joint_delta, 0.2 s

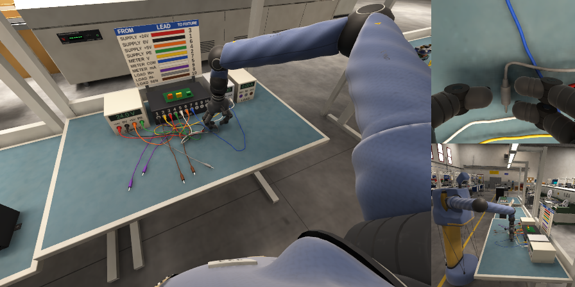R joints 101 37 -112 101 -72 2 58, 793 -210 26, 6 0 -100, -8 100 0, 22, tips 0 -23 158, 15 21 160, -15 22 160. Torso joints 677. Base. Head -15 48. Camera 134 -26 640, 64 -17 -75, -26 -97 0

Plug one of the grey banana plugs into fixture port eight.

R495499496502510491463501t500499500i500501500m500500500 B500500500
